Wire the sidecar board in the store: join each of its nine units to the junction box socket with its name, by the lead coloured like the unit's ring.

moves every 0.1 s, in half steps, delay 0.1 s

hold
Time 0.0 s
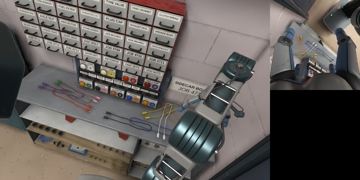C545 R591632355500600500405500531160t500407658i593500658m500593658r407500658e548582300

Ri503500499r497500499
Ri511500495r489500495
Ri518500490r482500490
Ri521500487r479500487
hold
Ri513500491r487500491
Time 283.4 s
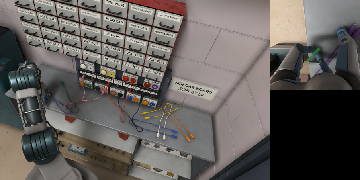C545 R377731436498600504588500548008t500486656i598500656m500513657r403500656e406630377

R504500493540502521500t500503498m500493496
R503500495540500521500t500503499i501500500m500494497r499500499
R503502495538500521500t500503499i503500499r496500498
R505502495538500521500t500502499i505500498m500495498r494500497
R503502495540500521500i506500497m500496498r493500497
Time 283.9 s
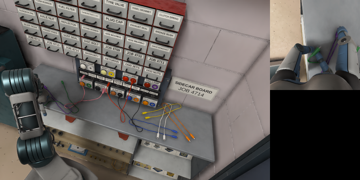C545 R377731435479590539588500548010t500485657i599500655m500514657r402500655e411620365

R503504495540500521500i506500496r494500497
R501508496540500521500i505500496r495500497
R501508498540500521500i505500497m500497498r496500497
R501510498538500521500t500502499i504500498r496500497
R502510500536500522500i503500498m500497499
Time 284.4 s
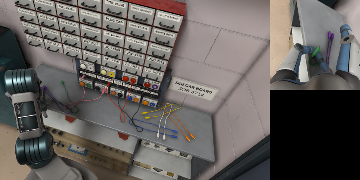C545 R377732434463564568588500548010t500485656i606500651m500514657r394500651e412622368

R500510500536500520500i502500499r497500499
R502512501533500519500r498500499
R504514501533500517500
R504514501529500516500t500502500i501500499
R500510498515498509500
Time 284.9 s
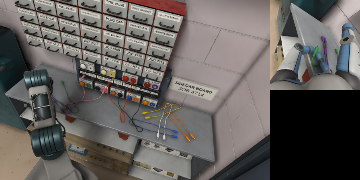C545 R378733434455532584588500547010t500485656i610500649m500514657r390500649e411643391

hold
hold
Rm500496498r499500499
Rt500509495i501500499m500485492r498500499
Rt500520488i499500500m500470480r500500501
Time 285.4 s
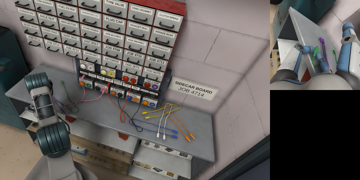C545 R378733434454524585588500548010t500485657i611500648m500514657r390500649e408648393

Rt500529479i496500503m500458464r504500503
Rt500529479i495500504r506500504
Rt500528480i494500504m500459464r503500502
Rt500526483i494500503r502500501
hold
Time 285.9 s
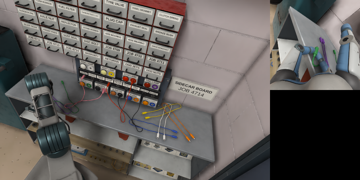C545 R378733434454524585588500548006t500487655i607500651m500512656r393500651e409648393

Ri487500506
Ri480500508
Ri480500508
Ri480500506
Ri479500505
